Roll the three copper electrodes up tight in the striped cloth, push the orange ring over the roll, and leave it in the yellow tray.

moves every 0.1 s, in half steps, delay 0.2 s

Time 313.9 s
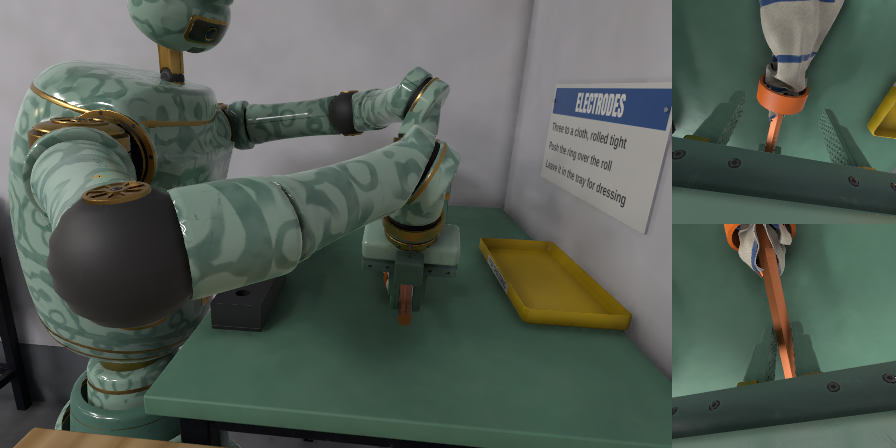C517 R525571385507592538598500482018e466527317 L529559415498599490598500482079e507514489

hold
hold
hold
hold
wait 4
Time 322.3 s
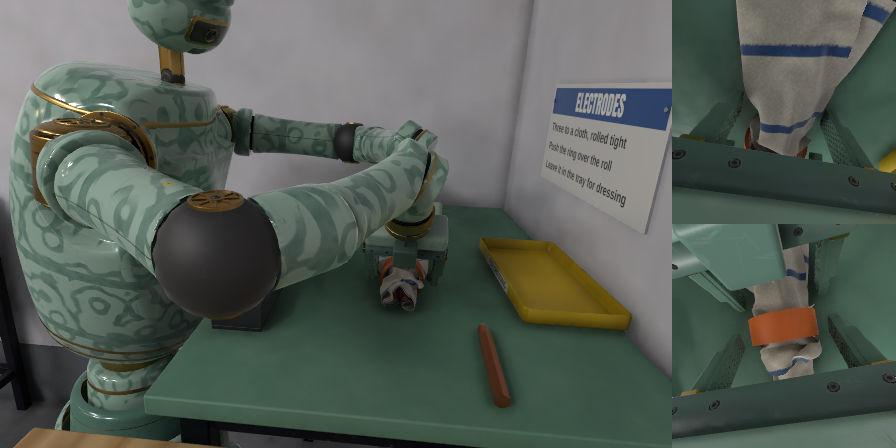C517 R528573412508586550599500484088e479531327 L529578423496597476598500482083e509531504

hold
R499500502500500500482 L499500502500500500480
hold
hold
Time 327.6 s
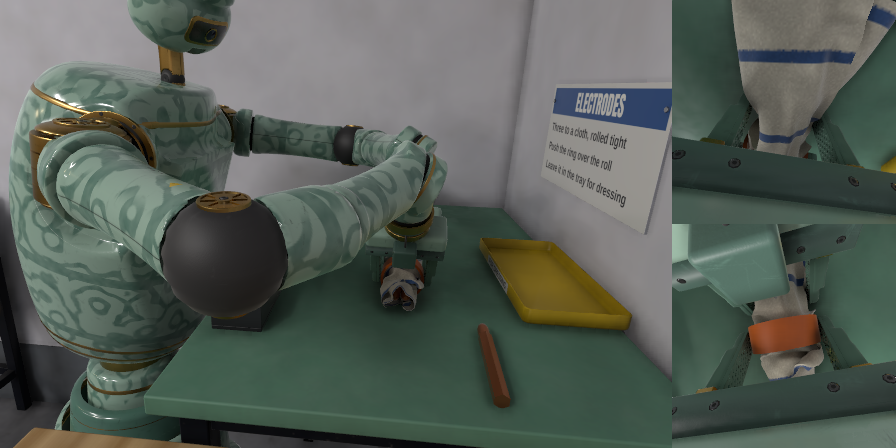C517 R528574413508586550599500484070e479531328 L529579423496597476598500482063e509532504

L499498502500500500490
L499498502500500500490
hold
L498498499500500500497
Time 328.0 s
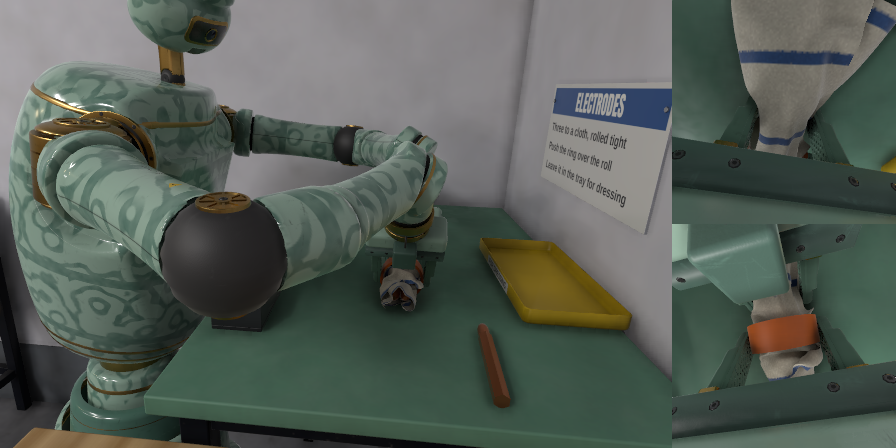C517 R528574412508586550599500484066e479531328 L529580423496597476598500482044e509532504

R499498502
hold
L497500501500500500490
L497500501500500500490
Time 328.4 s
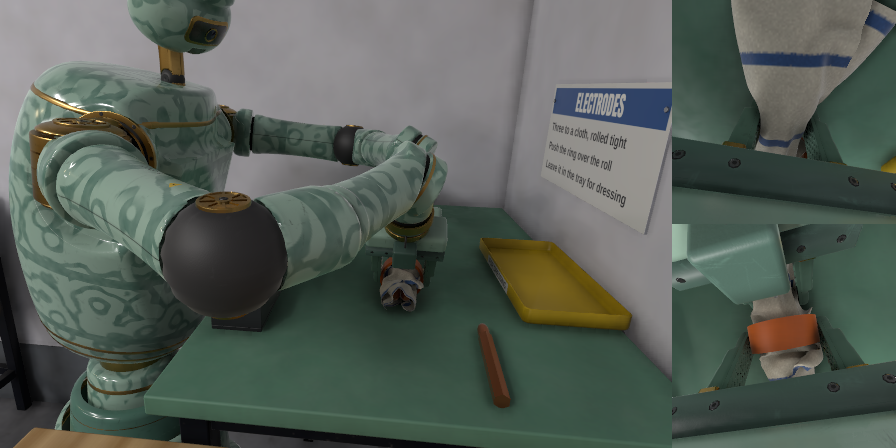C517 R528574413508586550599500484066e479531328 L529579423496597476598500482041e509532504

L500500500500500500490
L500500500500500500490
L497500501500500500490
hold
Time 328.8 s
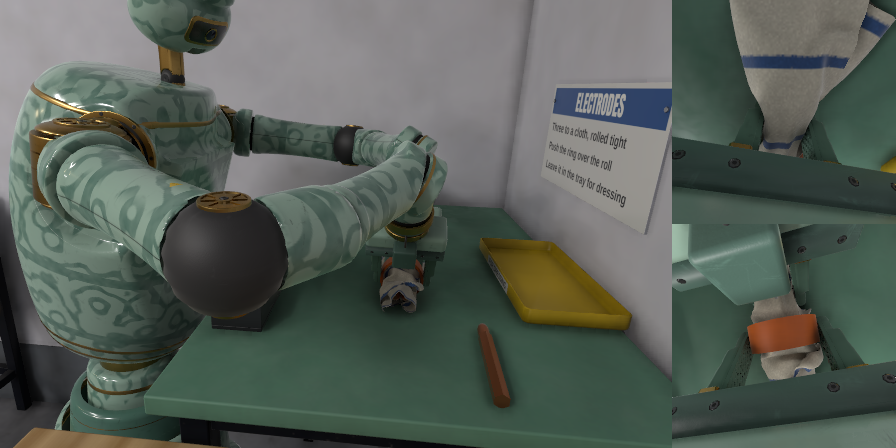C517 R528574413508586550599500484066e479531328 L529579423496597476598500482034e509532504

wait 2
R498498499 L500498500497500501500
L500496500
R499496497 L497494501496500500500
R499496495 L498494499496500500500
R496496486
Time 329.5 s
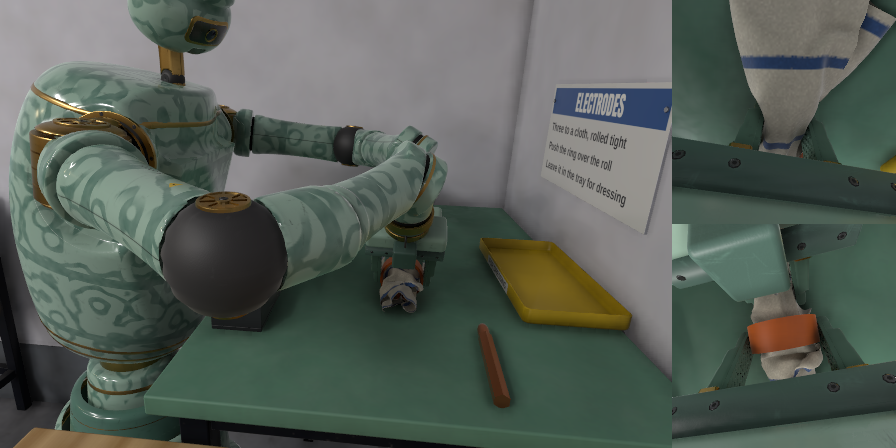C517 R528574412508586550599500484066e479531328 L529579423495597474598500483034e509533505

R492496477
R493496473
R494496471500502500500
R494498471
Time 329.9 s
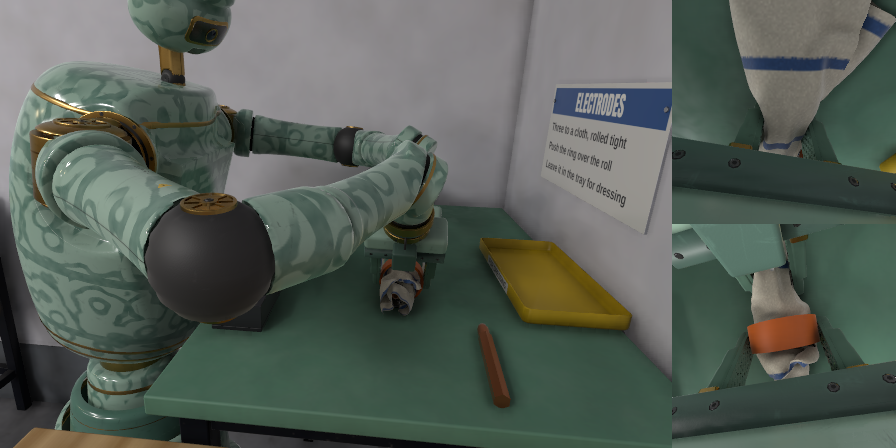C517 R527574408508586550599500484066e476531325 L529579422495596473598500483034e509533505

R492498470500502500500e478492482
R493498468
R493498468
R493498461
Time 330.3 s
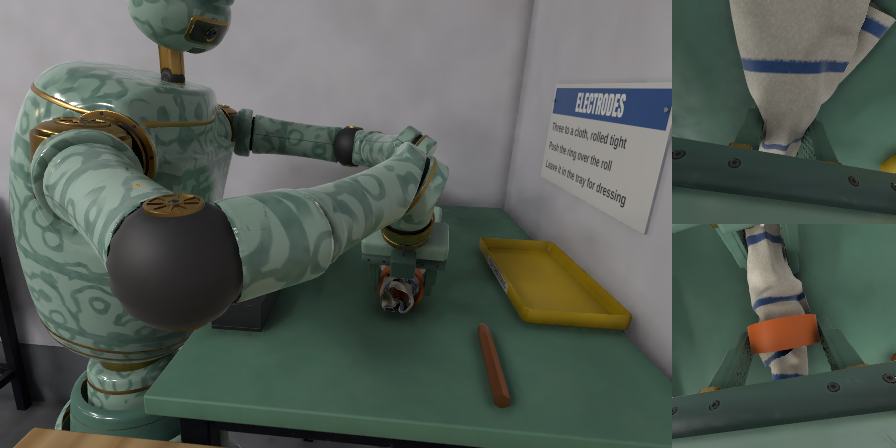C517 R526573401509586551598500483066e471530321 L529579422495596473598500482034e509533505

R492496454
R491498451
R494498455
R495498472
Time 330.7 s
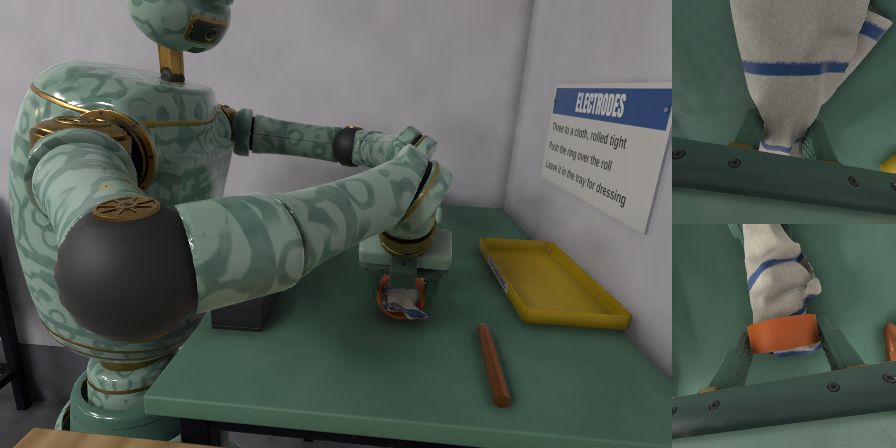C517 R524573392509586551598500483066e465530316 L529579422495596473598500482034e509533505

hold
hold
hold
R501498482
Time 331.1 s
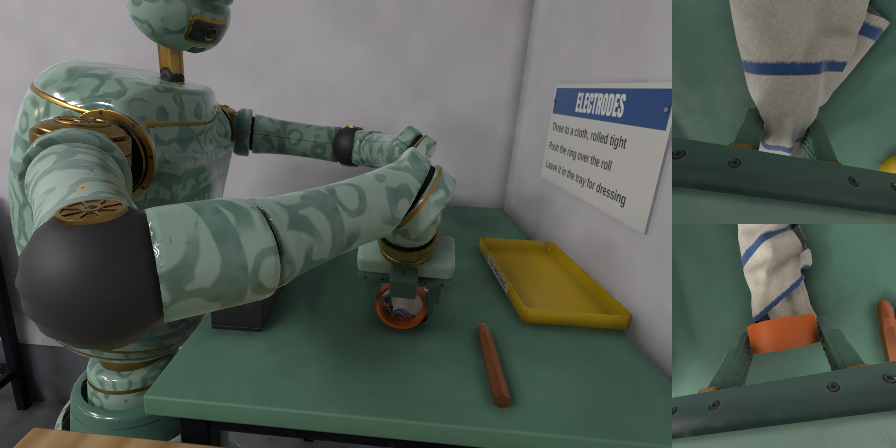C517 R524573388509586550598500482066e463530315 L529579423495596473598500483034e509533505

R502496464
R502498457
R501498454 L499494502
R503500460 L501484503
